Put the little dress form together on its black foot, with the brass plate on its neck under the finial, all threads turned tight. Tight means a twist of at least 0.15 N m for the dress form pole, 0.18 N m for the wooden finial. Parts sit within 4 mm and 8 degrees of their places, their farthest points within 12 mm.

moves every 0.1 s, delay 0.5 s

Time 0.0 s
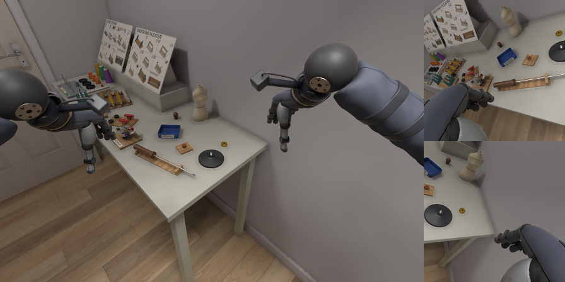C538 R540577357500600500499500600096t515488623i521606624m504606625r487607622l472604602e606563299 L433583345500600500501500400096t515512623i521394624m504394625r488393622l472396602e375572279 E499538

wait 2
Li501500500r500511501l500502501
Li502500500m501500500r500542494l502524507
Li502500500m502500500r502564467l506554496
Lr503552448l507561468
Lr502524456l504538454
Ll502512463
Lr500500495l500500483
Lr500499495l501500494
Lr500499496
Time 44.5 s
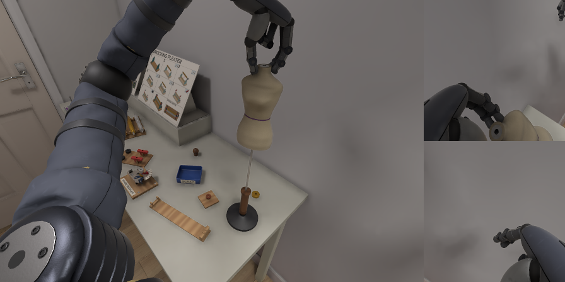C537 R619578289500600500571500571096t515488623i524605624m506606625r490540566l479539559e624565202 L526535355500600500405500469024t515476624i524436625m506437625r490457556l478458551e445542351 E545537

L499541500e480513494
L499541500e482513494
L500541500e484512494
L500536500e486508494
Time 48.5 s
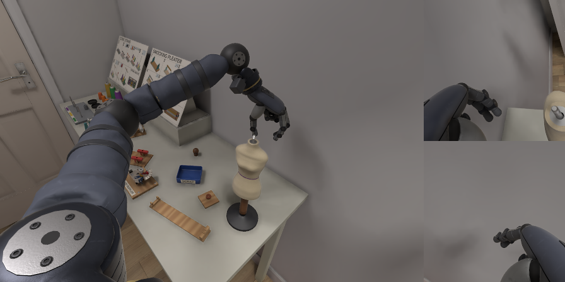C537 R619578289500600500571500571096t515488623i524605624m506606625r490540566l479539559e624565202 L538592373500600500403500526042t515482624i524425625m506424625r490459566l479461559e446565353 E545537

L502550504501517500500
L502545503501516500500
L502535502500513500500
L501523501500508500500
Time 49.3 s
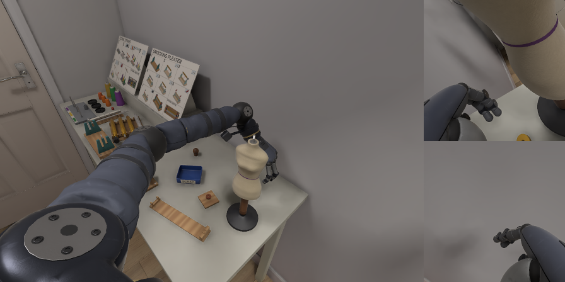C537 R619578289500600500571500571096t515488623i524605624m506606625r490540566l479539559e624565201 L540635376500600499429500570042t515482624i524425625m506424625r490459566l479461559e461581351 E545537

hold
hold
hold
L500505500
L500511500
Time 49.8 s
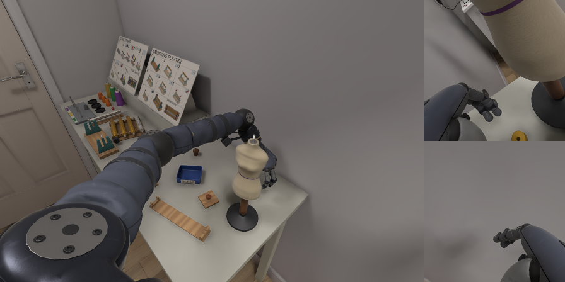C537 R619578289500600500571500571096t515488623i524605624m506606625r490540566l479539559e624565202 L540638376500600500431500573042t515482624i524425625m506424625r490459566l479461559e464582351 E545537

L500519499
L500524500
L500525500
L501524500
L500520500
L500516500
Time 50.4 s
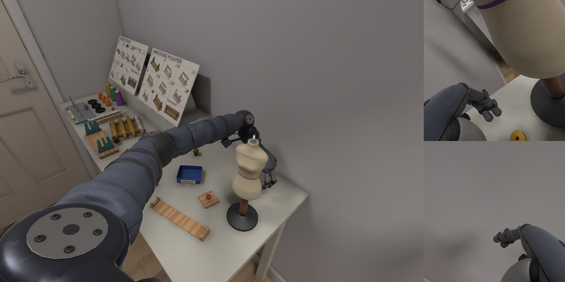C537 R619578289500600500571500571096t515488623i524605624m506606625r490540566l479539559e624565202 L540642376500600500431500573042t515482624i524425625m506424625r490459566l479461559e465584350 E545537

L500511500
L500507500
L500504500
hold
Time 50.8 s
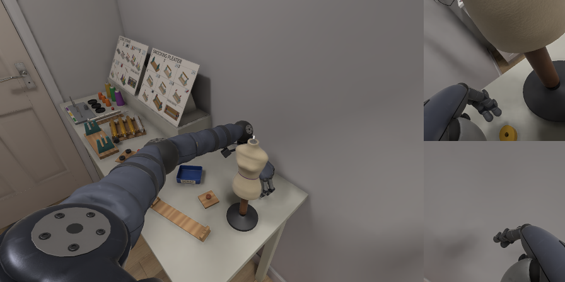C537 R619578289500600500571500571096t515488623i524605624m506606625r490540566l479539559e624565202 L540652376500600500431500573042t515482624i524425625m506424625r490459566l479461559e468589348 E545537

Lt500499500
Li499499500
Lt500495500i499504500m500504500
Lm500505500
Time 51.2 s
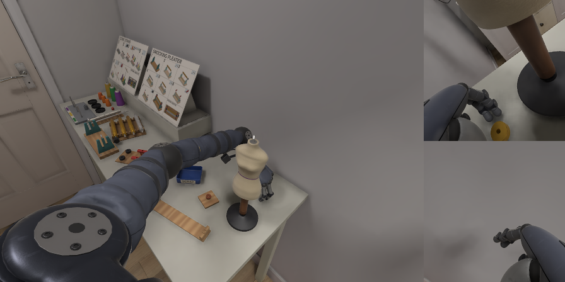C537 R619578289500600500571500571096t515488623i524605624m506606625r490540566l479539559e624565202 L540657376500600500431500573042t515482624i524425625m506425625r490459566l479461559e469590348 E545537

Lt500495500i500505500
Lt500495500i500505500m500505500
Lt500495500i500504500m500505500
Lt500495500i500505500m500505500
Lt500494500i500505500m500505500
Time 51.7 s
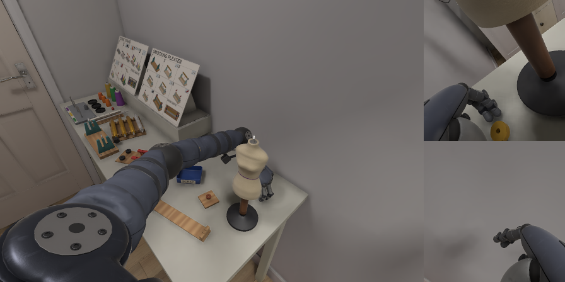C537 R619578289500600500571500571096t515488623i524605624m506606625r490540566l479539559e624565202 L540657377500600500431500573038t515481625i523428625m506428625r490459566l479461559e469590348 E545537

Lt500493499i500505500m500505500
Lt500493499i500505500m500505500
Lt500497499i500505500m500505500
Lt500494499i500502499m500502499
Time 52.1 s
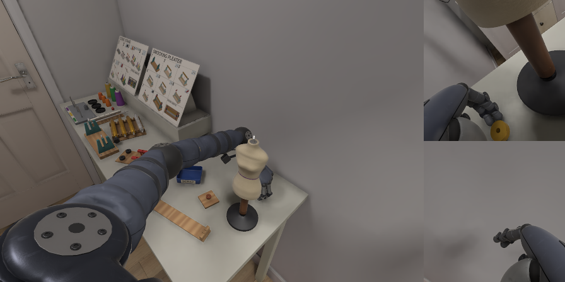C537 R619578289500600500571500571096t515488623i524605624m506606625r490540566l479539559e624565202 L540657377500600500431499573030t515478625i523433625m506433625r490459566l479461559e469590348 E545537

Lt501488497i499503498m500503498r500500498l500500498
Lt501483496i499504498m500504497r500500497l501500497e499497501
L500499499
L500496499t501485497i499506499r500500497l501499497
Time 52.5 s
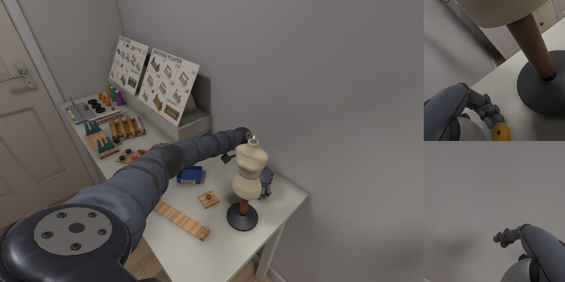C537 R619578289500600500571500571096t515488623i524605624m506606625r490540566l479539559e624565202 L541656377500600500431500573023t515476625i524438626m506438626r490459566l479461559e469590348 E545537

L500488500t501487497m499506498r500500497
L500478500i499507498l500500498
L500467499r500500497l500500498
L499458499
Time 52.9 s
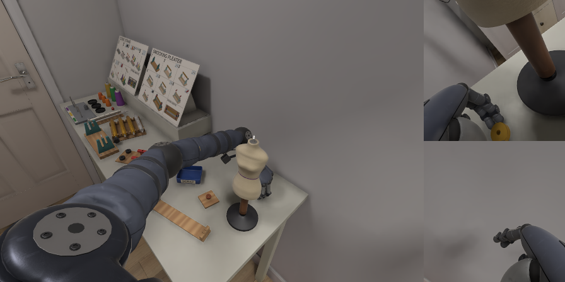C537 R619578289500600500571500571096t515488623i524605624m506606625r490540566l479539559e624565202 L540656376500600500431500573022t515474624i524437625m507437625r490459563l479461557e469589348 E545537

L499452499r500499497l500499498
L499450498e490479506
L498449497e491478506
L497449496r499499498l500499499e492479505
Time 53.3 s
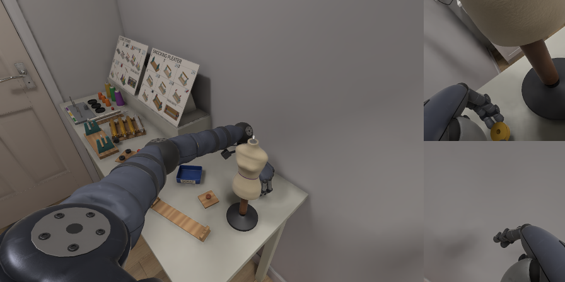C537 R619578289500600500571500571096t515488623i524605624m506606625r490540566l479539559e624565202 L540648376500600500431500573022t515474624i524437625m506437625r490460560l479460554e466586349 E545537

L497449496
L497448496
L498449496
L497449496
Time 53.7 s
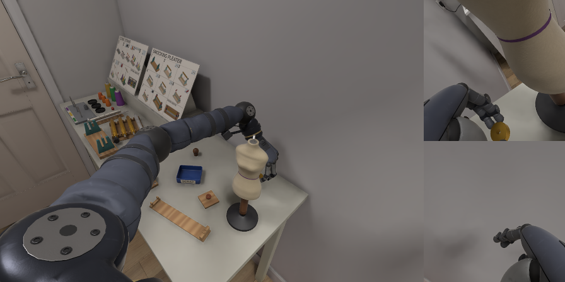C537 R619578289500600500571500571096t515488623i524605624m506606625r490540566l479539559e624565202 L540626375500600500431500573022t515474624i524437625m506437625r490459558l479459552e461578352 E545537

L497449495
L497449495e502477502
L497449496
L496450496
